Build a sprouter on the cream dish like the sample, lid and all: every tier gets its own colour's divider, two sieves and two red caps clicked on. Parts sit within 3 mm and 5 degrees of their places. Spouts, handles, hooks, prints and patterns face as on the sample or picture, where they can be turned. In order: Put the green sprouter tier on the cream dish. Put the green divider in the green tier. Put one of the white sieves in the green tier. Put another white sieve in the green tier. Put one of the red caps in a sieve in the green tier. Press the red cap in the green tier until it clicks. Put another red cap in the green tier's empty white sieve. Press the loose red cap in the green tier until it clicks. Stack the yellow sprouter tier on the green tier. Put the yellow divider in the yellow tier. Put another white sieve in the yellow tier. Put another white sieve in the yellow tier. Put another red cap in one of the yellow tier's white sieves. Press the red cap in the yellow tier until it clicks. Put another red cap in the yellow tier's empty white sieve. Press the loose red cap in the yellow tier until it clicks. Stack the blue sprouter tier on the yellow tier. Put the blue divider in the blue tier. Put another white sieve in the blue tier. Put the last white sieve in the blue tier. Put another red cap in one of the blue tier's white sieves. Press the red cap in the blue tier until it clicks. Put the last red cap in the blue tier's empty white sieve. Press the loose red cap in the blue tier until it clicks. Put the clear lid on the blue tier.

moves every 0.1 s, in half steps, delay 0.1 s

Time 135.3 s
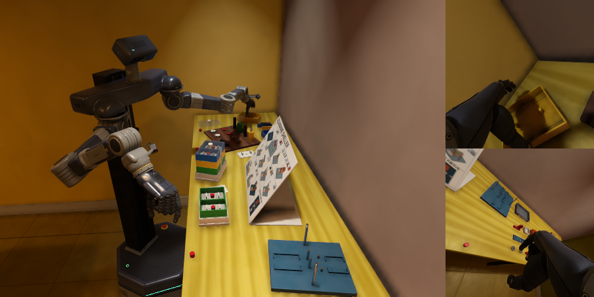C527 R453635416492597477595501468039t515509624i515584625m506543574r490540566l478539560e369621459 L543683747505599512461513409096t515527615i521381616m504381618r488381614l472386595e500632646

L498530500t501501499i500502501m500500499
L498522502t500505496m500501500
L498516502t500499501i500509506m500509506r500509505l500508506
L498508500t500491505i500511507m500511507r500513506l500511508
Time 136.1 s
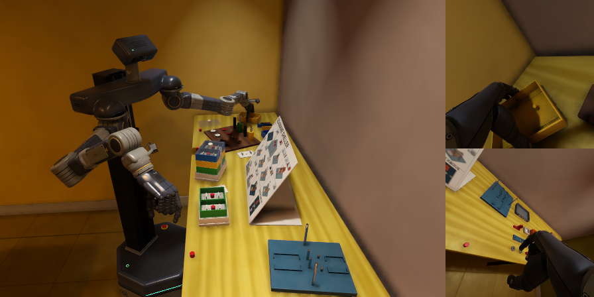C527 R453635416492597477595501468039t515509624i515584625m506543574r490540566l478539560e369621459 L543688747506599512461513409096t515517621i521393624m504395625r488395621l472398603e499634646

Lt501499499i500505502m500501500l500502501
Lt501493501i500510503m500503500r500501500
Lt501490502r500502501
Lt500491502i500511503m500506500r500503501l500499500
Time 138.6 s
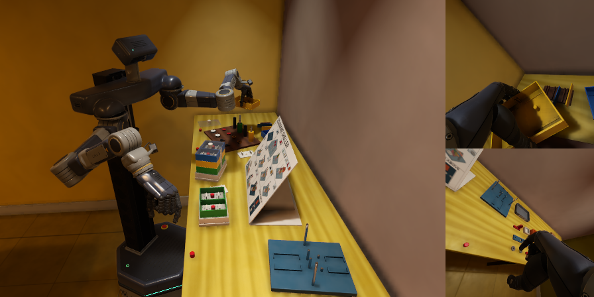C527 R453635416492597477595501468039t515509624i515584625m506543574r490540566l478539560e369621460 L532643695508599511441514420096t515515621i521395625m504399625r488398621l473404607e497609596

L475470400500514500500e450490418
L475472400500512500500e442490418
L473474400500512502500
L473476400500514502500
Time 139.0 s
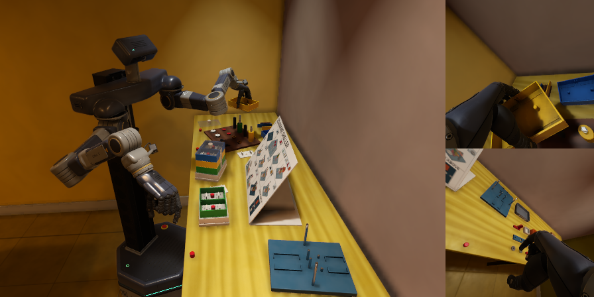C527 R453635415492597477595501468039t515509624i515584625m506543574r490540566l478539560e369621459 L527637672509599510434514426096t515515621i521396625m504399625r488398621l473404607e485608578

L475478398500514502500e425508431
L475480398500514500500e418512435
L475484398498514500500t499492502i499509503m500504501r500503501e415518441
L475486398498512502500e411526446
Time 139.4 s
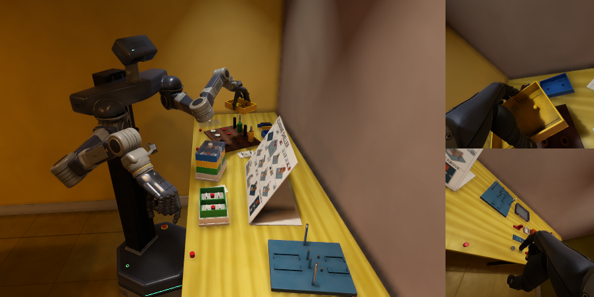C527 R453635415492597477595501468039t515509624i515584625m506543574r490540566l478539560e369621459 L521634649511599508426513434096t515515621i521396625m504399625r487398622l473404607e467610563

L475488398500512502500e406532453
L475490398500514500500e404530463
L475492398500514500500e406538471
L473494398500514500500e408536482
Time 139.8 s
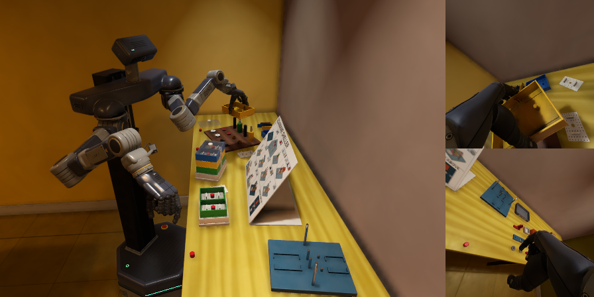C527 R453635415492597477595501468039t515509624i515584625m506543574r490540566l478539560e369621459 L517632629511599508421513441096t515514622i521395624m504398626r487398622l473404607e451615556

L475498398500514500500e410540489
L475502398500514502500t497493501i500510503m501506500r501502500e419538497
L475504398500514502500e424538502
L475506398498514500500e429534507
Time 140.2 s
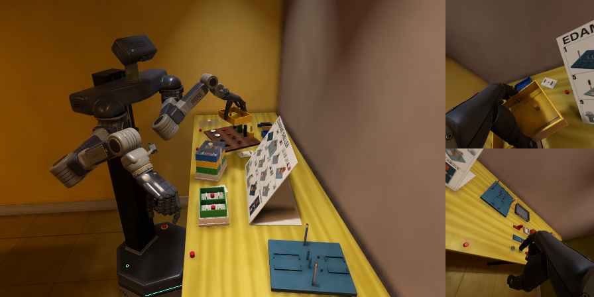C527 R453635415492597477595501468039t515509624i515584625m506543574r490540566l478539560e369621459 L512632606511599507415513449096t515514622i521395624m504398626r488398622l473404607e432624553

L475508400498514500500r500504501e434530510
L475510400500512502500e444528512
L473514400500512502500e448526515
L475516400498514500500e458522515
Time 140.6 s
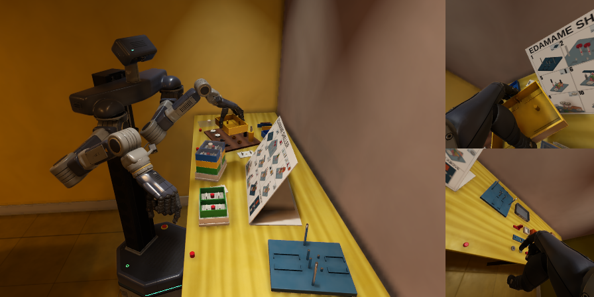C527 R453635415492597477595501468039t515509624i515584625m506543574r490540566l478539560e369621459 L506635579512599506410513459096t515514621i521395625m505398625r488398622l473404607e414633556

L475518400498514500500e464522515
L475520400500514500500e470518514
L475522400500514502500e477514511
L474524402498514502500e484510509
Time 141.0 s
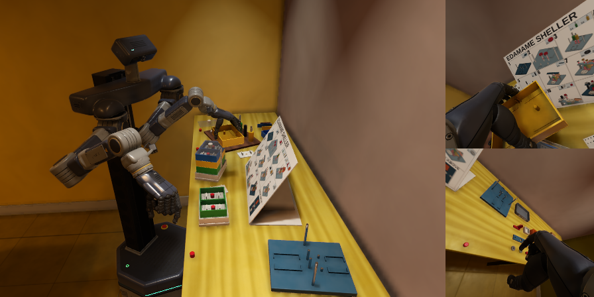C527 R453635415492597477595501468039t515509624i515584625m506543574r490540566l478539560e369621459 L501639556513599505406513469096t515514621i521395625m505398625r488398622l473404607e407638559

L474522402498514500500t499494501m500505501r500503501e486506507
L474522402500514500500e491502504
L474524402498512500500e500500500
L476524403498512500500e503496497
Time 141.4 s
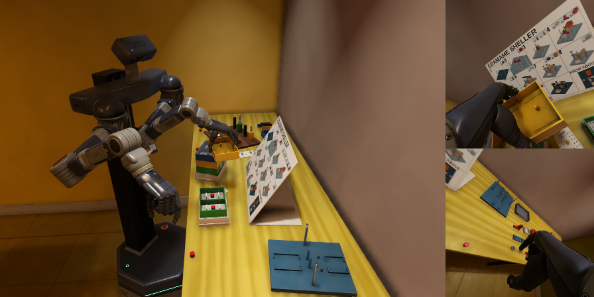C527 R453635415492597477595501468039t515509624i515584625m506543574r490540566l478539560e369621459 L495645534513599503403513478096t515515621i521396625m505399626r488398622l473404607e405639560

L476524403500514500500r500501500e507494495
L476526405498514502500e514492493
L475532407498512502500e516492493
L477542409498512500500e518494492
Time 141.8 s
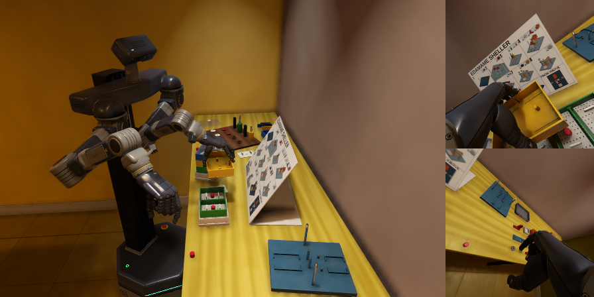C527 R453635415492597477595501468039t515509624i515584625m506543574r490540566l478539560e369621459 L490652512513599502402513488096t515515621i521396625m505399626r488398622l473404607e407637559

L482536433498510500500
L490516471
L498500498
hold
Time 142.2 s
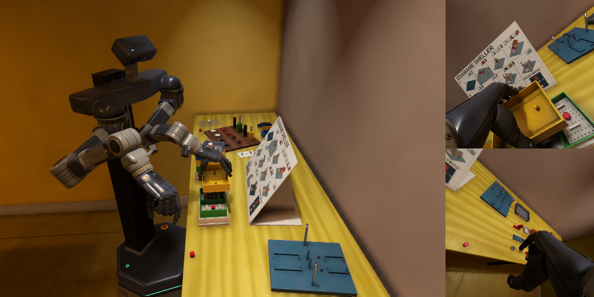C527 R453635415492597478595501468039t515509624i515584625m506543574r490540566l478539560e369621459 L488657502513599501401513492096t515515621i521396625m505399626r488398622l473404607e409637558

hold
hold
hold
L501496506
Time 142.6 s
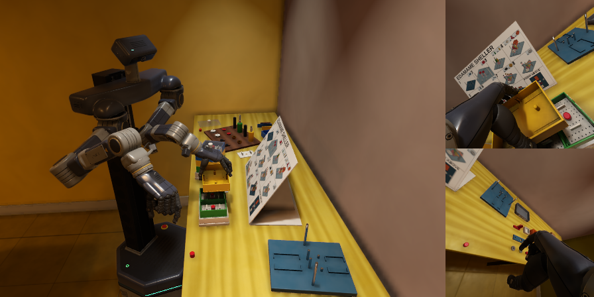C527 R453635415492597477595501468039t515509624i515584625m506543574r490540566l478539560e369621459 L488657502513599501401513492096t515515621i521396625m505399626r488398622l473404607e409637558

L501496506
hold
Li499509502r500503501
hold
L498502502
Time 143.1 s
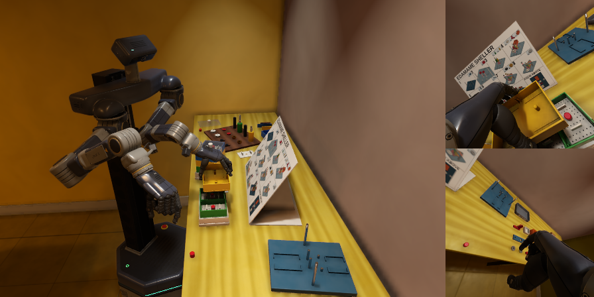C527 R453635415492597477595501468039t515509624i515584625m506543574r490540566l478539560e369621459 L489657503513599501401513492096t515515621i521396625m504399626r488399622l473404607e409637558

L494526489500502500500i500508502m500504500r500501500
L493548478500504500500
L495546485
L499528496
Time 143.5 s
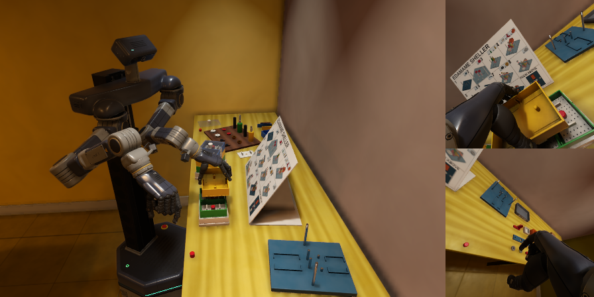C527 R453635415492597477595501468039t515509624i515584625m506543574r490540566l478539560e369621459 L488664499513599501401513494096t515516621i521396625m504400626r488399622l473404607e410641559

L500512502
hold
hold
L497496503
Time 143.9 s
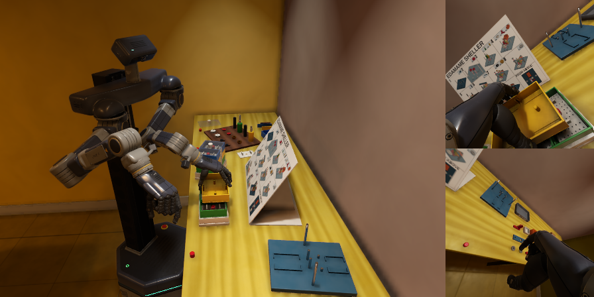C527 R453635415492597477595501468039t515509624i515584625m506543574r490540566l478539560e369621459 L488667499513599500401513493096t515516621i521396625m504400626r488399622l473404607e410642559

hold
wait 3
L495498493
L492500480498500500500
L489500473497500497500
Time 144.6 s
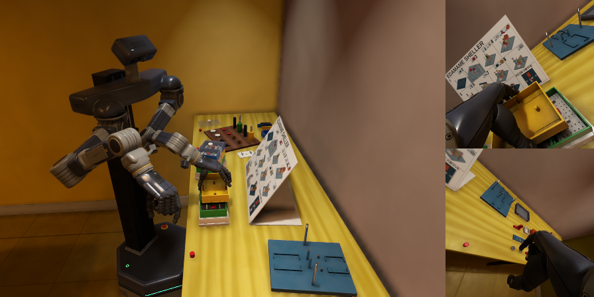C527 R453635415492597477595501468039t515509624i515584625m506543574r490540566l478539560e369621459 L487667497513599500401513494096t515516621i521396625m504400626r488399622l473404607e411641559

L490504471497500497500
L492508480
L495512493498500500500e503494497
L498512500
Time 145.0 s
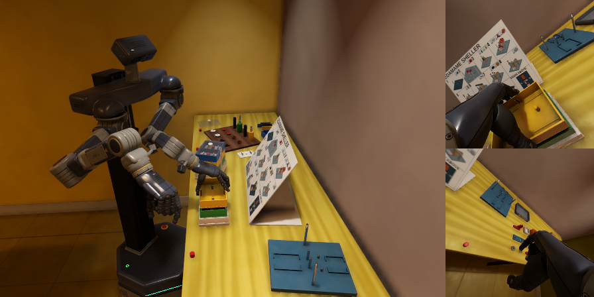C527 R453635415492597478595501468039t515509624i515584625m506543574r490540566l478539560e369621459 L486669491515599499401514493096t515516621i521396625m504400626r488399622l473404607e413640558

L498510502
hold
hold
hold
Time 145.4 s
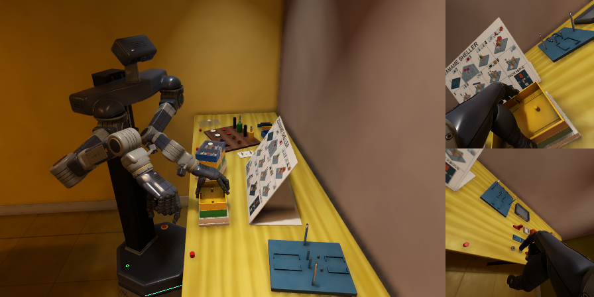C527 R453635415492597477595501468039t515509624i515584625m506543574r490540566l478539560e369621459 L486671491515599498401514493096t515516621i521396625m504400626r488399622l473404607e413640558

L499500504t499496501i500503501m500502500l500499500
Lt501500500i500499500m500501500r500501500l500499500
Lt500502499i500498499m500498500r500498500
Lt500503498i500497499m500497500r500497500l500498499
L500500502t499503498i500496498m500496500r500495500l500496498
Lt498503498i500495498m500496499r500496499
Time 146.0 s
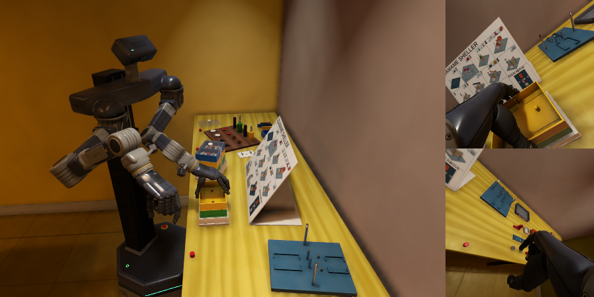C527 R453635415492597477595501468039t515509624i515584625m506543574r490540566l478539560e370621459 L486671491514599498401514493096t515519619i521395624m504397626r487396622l473404606e413640558

Lt500501499
Lt501497501
Lt501497502i500495497m500494497r500494497l499494497
Lt500498501i500495497m500494497l500491495
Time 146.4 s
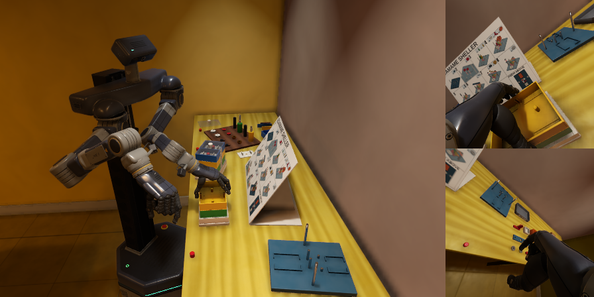C527 R453635415492597477595501468039t515509624i515584625m506543574r490540566l478539560e369621459 L486671491515599498401514493096t515518619i521392623m504393625r487392621l473401605e413640558

L499496504
L499484504
L499468504l499496497
L499458504
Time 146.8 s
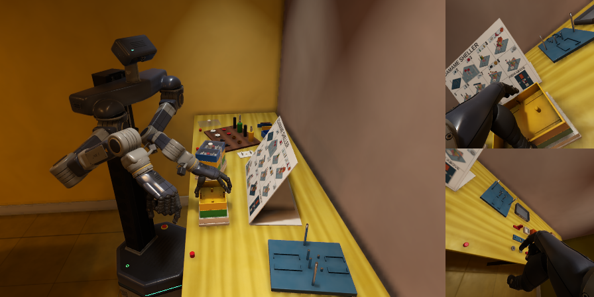C527 R453635415492597477595501468039t515509624i515584625m506543574r490540566l478539560e370621459 L486668491515599498401514493096t515518619i521392623m504388622r487387619l473393600e413639558

L504456509500502500500l499497498
L521460533500512500500
L540464560500524500500t500501500e475512511
L555472577500532500500i500496497e475516513
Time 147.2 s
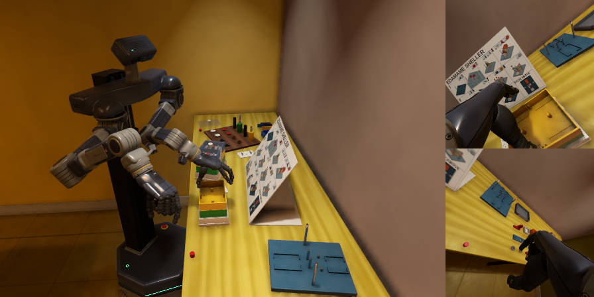C527 R453635415492597478595501468039t515509624i515584625m506543574r490540566l478539560e369621459 L490659498514599497401514503096t515518619i521392623m504388622r487387619l472390598e410639559

L561478587498534500500i500496497e486514509
L564484590500534500500i500496497e499508504
L564484590500536498500i500496497e515498495
L564486590500536498500e529490488
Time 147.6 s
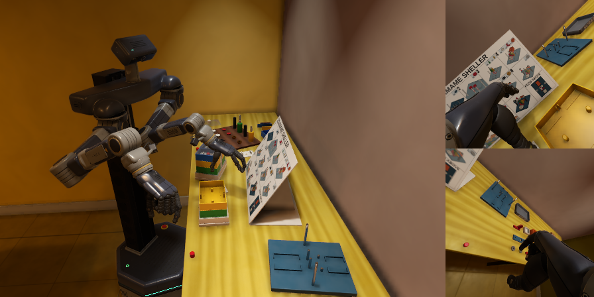C527 R453635415492597477595501468039t515509624i515584625m506543574r490540566l478539560e369621459 L504656516513599492405514528096t515519619i521392623m504388622r487387619l472390598e409640559

L563488589500536500500i500496497e543484483
L559488585502534500500e558478480
L555490575502530498500
L541492556500524498500
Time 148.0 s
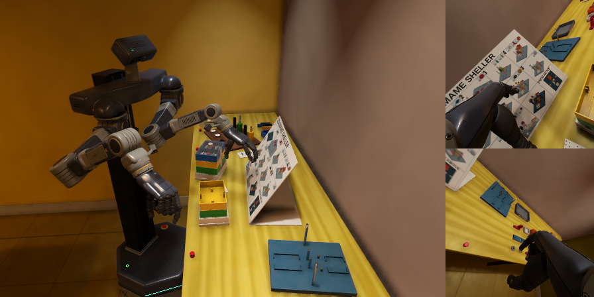C527 R453635415492597477595501468039t515509624i515584625m506543574r490540566l478539560e369621459 L517653534510599490415514551096t515519619i521392623m504388622r487387619l472390598e420636556

L524494538500516500500
L510496519
hold
hold
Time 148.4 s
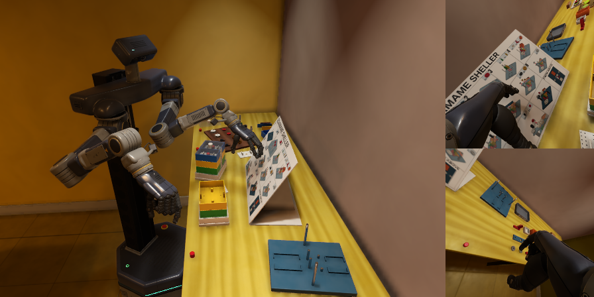C527 R453635415492597477595501468039t515509624i515584625m506543574r490540566l478539560e369621459 L520653539510599489419514557096t515519619i520392623m504388622r487387619l472390598e426635555

hold
Li500493496m500499500
Lt501499501i500495497m500506501r500501500
Lt501497502i498498499m500533497r500520502l500506503
Lt500494503i496503501m500557479r501558488l503538509
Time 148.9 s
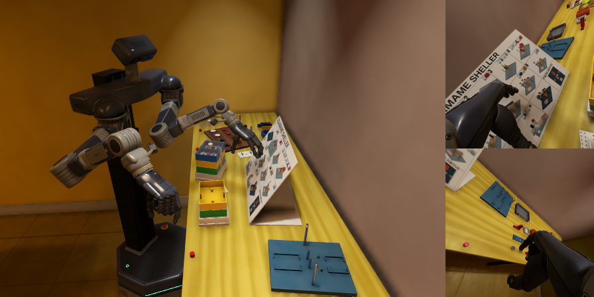C527 R453635415492597477595501468039t515509624i515584625m506543574r490540566l478539560e369621459 L520653539510599489419514557096t515518620i520390622m504398623r487392619l472391599e426635555

Lt500493503i495504501m502558457r502567463l507566489
Lt500495502m502535460r502548448l506561464
Lt500498501m502513477r502518459l508533456
Lm500503493l503507472
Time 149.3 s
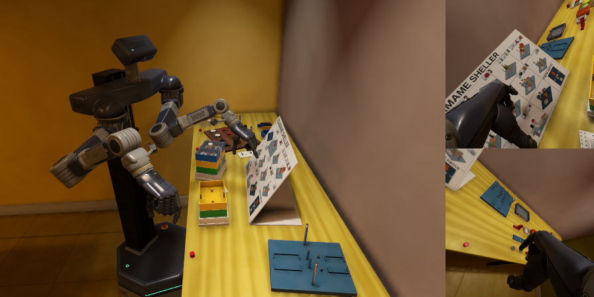C527 R453635415492597477595501468039t515509624i515584625m506543574r490540566l478539560e369621459 L520653539510599489419514557071t516511623i515394624m506455580r490460572l479461572e426635555

Lm500501494l500501490
Lr500500498
Ll500500498
hold
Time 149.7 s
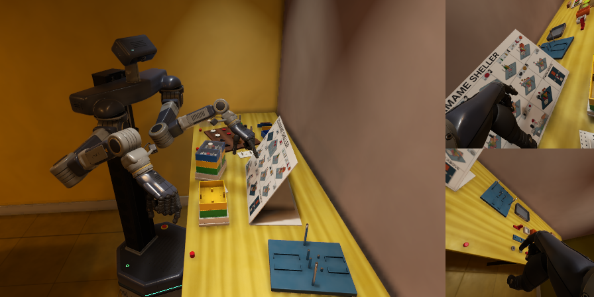C527 R453635415492597477595501468039t515509624i515584625m506543574r490540566l478539560e369621459 L520653539510599489419514557071t515512623i515394624m506456575r490460566l479462562e426635555

L499498506t500494502i500506502l500499497
L502494517500496500500t500484502i500517502
L509486535500488500500t500484501i500517501
L516478559500476500500i500512500e509486496
L524470579500468500500t500493499i500510500e515482495
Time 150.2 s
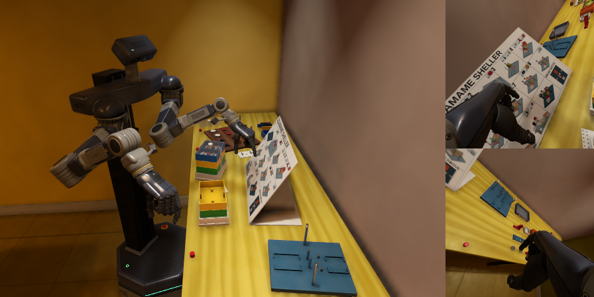C527 R453635415492597477595501468039t515509624i515584625m506543574r490540566l478539560e369621459 L522651544510599490415514552048t516497625i515411625m506456574r490460566l479461559e427634554

L526466588500464500500t500488500i500513500e525486497
L527468592502464500500t500486500i500512500e531484497
L527470592502464500500t500488500i500512500e535484497
L527472592500464500500t500491500i500512500e541484501
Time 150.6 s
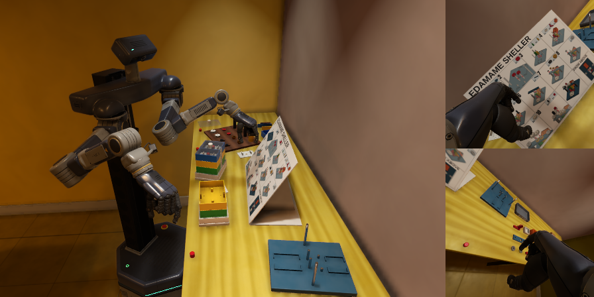C527 R453635415492597477595501468039t515509624i515584625m506543574r490540566l478539560e369621459 L527645560512599493406514530031t515486625i515423625m506456574r490460566l479461559e431631554

L528474590500464500500t499492500i500512500e543484501
L527478592502462502500t500491500i500506500e543486501
L527480592502462502500t500496500
L528482590500464500500t501496499i501507499m500500499
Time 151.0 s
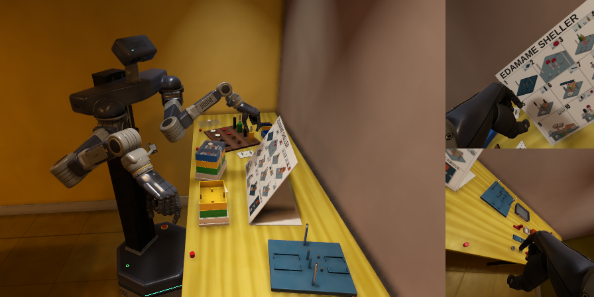C527 R453635415492597478595501468039t515509624i515584625m506543574r490540566l478539560e369621459 L534639583512599498401512499013t515474625i515436626m506457574r490460566l479461559e443626555

L528486590500464500500t500496500i500502500m501500500
L527488592502462500500t500496499i500505499m500500499e552490513
L527492592502464500500t499500500i499498500m500500501
L528496590500464500500t500498500
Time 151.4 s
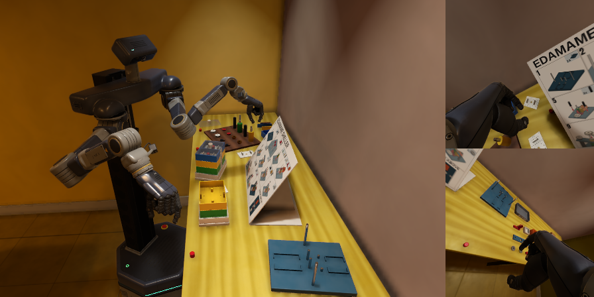C527 R453635415492597477595501468039t515509624i515584625m506543574r490540566l478539560e369621459 L540636603512599501405512471007t515470624i516440625m506457574r490460566l479461559e455625558

L528500590500462500500
L527504592500462502500e556500526
L527510592500464502500t500499500e557498531
L527514592500464500500e557506537
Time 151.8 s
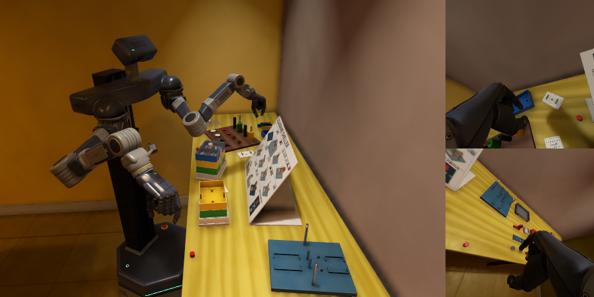C527 R453635415492597477595501468039t515509624i515584625m506543574r490540566l478539560e369621459 L545636622510599504417511446006t515469624i515438625m506456575r490460566l479461559e468624564

L527522592502464500500e553512538
L530528590502464500500
L528534590500464500500
L527538592500464500500
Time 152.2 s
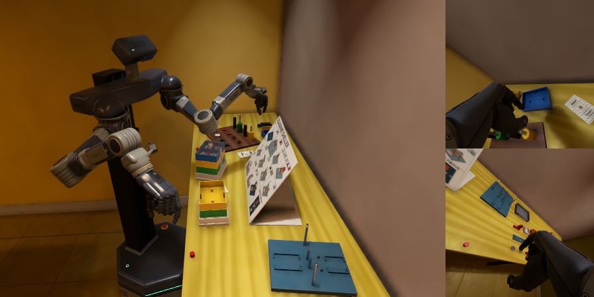C527 R453635415492597477595501468039t515509624i515584625m506543574r490540566l478539560e369621460 L552641642508599507435510425006t515469624i515438625m506456575r490460566l479461559e480627574

L527546592500464500500e547520555
L528552590498464500500e543518556
L526554588500464500500e542518562
L526556586500464500500
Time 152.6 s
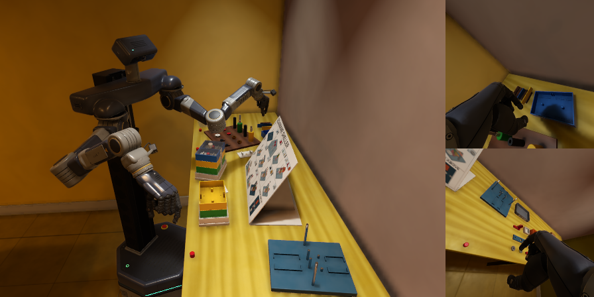C527 R453635415492597477595501468039t515509624i515584625m506543574r490540566l478539560e369621460 L558652662505600508458509410006t515468624i515438625m506456575r490460566l479461559e490631587

L526556586500466500500
L524558587498466500500
L525558585498466500500
L525560581500468500500
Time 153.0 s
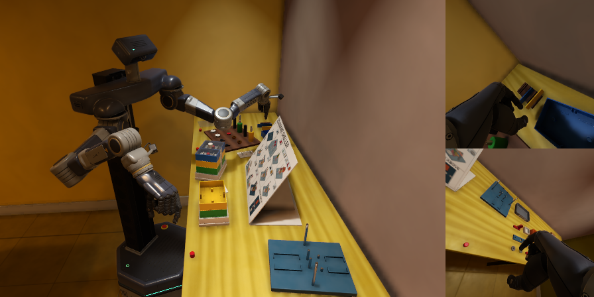C527 R453635415492597477595501468039t515509624i515584625m506543574r490540566l478539560e369621460 L563665681502600508483508402006t515468624i515438625m506456575r490460566l479461559e498634606

L520560568500472500500
L513556552500478498500
L508542530500488498500
L502528511
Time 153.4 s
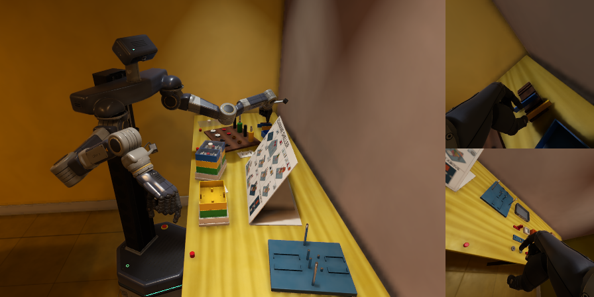C527 R453635416492597477595501468039t515509624i515584625m506543574r490540566l478539560e369621460 L567678695500600508502508400006t515468624i515438625m506456575r490460566l479461559e501635622

L500514500
hold
hold
hold
